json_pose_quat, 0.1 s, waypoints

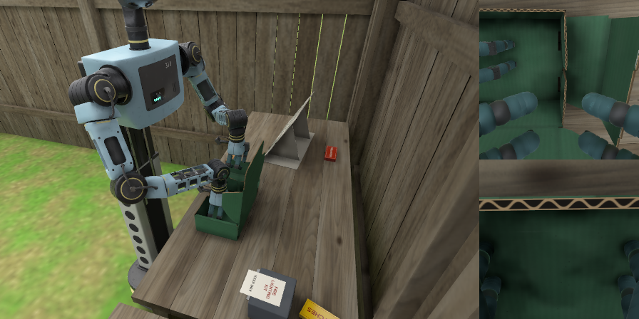R 337 -48 14, 0 0 -100, -7 100 0, 112, tips 19 -66 131, 19 66 131, -19 66 131, -19 -66 131. L 349 103 155, 1 4 -100, -7 100 4, 32, tips 19 24 109, 19 -24 109, -19 -24 109, -19 24 109. Base. Camera 715 -742 808, -32 76 -56, 92 39 -1
{"right": {"position": [0.337, -0.048, 0.014], "rotation": [0.000, 0.033, -0.999, -0.001], "gripper": 0.112, "thumb": [0.019, -0.066, 0.131], "index": [0.019, 0.066, 0.131], "middle": [-0.019, 0.066, 0.131], "ring": [-0.019, -0.066, 0.131]}, "left": {"position": [0.349, 0.103, 0.155], "rotation": [0.004, -0.034, 0.999, 0.021], "gripper": 0.032, "thumb": [0.019, 0.024, 0.109], "index": [0.019, -0.024, 0.109], "middle": [-0.019, -0.024, 0.109], "ring": [-0.019, 0.024, 0.109]}, "base": [0.000, 0.000, 0.000]}

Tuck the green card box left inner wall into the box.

{"right": {"position": [0.335, -0.050, 0.006], "rotation": [0.002, 0.031, -1.000, 0.001], "gripper": 0.101, "thumb": [0.019, -0.062, 0.133], "index": [0.019, 0.057, 0.134], "middle": [-0.019, 0.061, 0.133], "ring": [-0.019, -0.057, 0.133]}, "left": {"position": [0.344, 0.168, 0.153], "rotation": [-0.001, -0.035, 0.994, -0.105], "gripper": 0.033, "index": [0.019, -0.025, 0.109], "middle": [-0.019, -0.025, 0.109]}}
